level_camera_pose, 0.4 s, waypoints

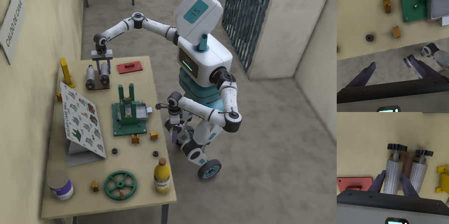R -376 1376 1621, 0 100 0, -99 0 -16, 53. L 77 1355 1104, 0 100 0, -10 0 99, 128. Base. Camera 2251, 3 73 68, 100 -4 0
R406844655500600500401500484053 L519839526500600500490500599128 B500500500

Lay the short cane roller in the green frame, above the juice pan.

R410822648500600500401500484046 L520839526500600500490500599128
